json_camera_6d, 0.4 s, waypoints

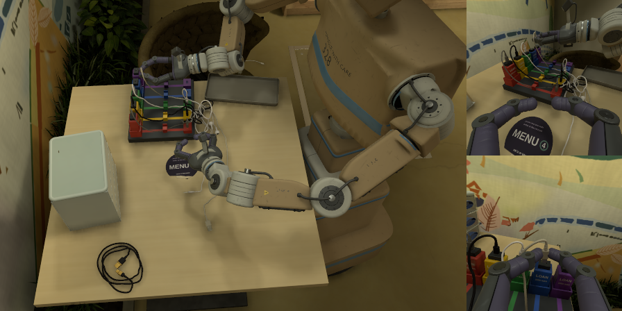R -280 -258 1366, -99 15 7, -10 -89 43, 3, tips 0 -9 144, 0 11 146. L -126 -50 1264, -46 -51 73, 88 -39 28, 18, tips 0 18 130, 0 -17 130. Base. Camera 1124, 1 -57 -82
{"right": {"position": [-0.280, -0.258, 1.366], "rotation": [-0.128, -0.422, -0.898, -0.101, -0.895, 0.435], "gripper": 0.003, "thumb": [0.000, -0.009, 0.144], "index": [0.000, 0.011, 0.146]}, "left": {"position": [-0.126, -0.050, 1.264], "rotation": [-0.143, -0.763, -0.630, 0.878, -0.392, 0.276], "gripper": 0.018, "thumb": [0.000, 0.018, 0.130], "index": [0.000, -0.017, 0.130]}, "base": [0.000, 0.000, 0.000]}

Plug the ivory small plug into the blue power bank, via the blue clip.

{"right": {"position": [-0.303, -0.258, 1.373], "rotation": [-0.170, -0.515, -0.840, 0.023, -0.855, 0.519], "gripper": 0.000, "thumb": [0.000, 0.028, 0.116], "index": [0.000, -0.041, 0.096]}, "left": {"position": [-0.126, -0.050, 1.264], "rotation": [-0.144, -0.763, -0.630, 0.877, -0.393, 0.276], "gripper": 0.018, "thumb": [0.000, 0.019, 0.130], "index": [0.000, -0.017, 0.130]}, "base": [0.000, 0.000, 0.000]}
